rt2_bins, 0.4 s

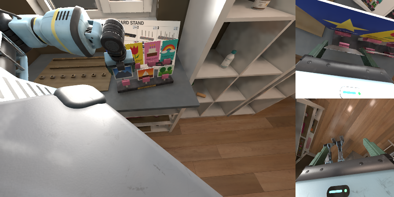R 376 -270 286, 1 1 -100, -1 -100 -1, 110. L 443 408 148, 22 30 -93, 79 -62 -1, 100. Base. Head 38 54. Camera 192 45 481, 46 36 -81, 61 -79 0

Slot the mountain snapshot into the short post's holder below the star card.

0 128 128 128 128 128 128 0 130 129 127 127 128 129 33 128 128 128 128 128
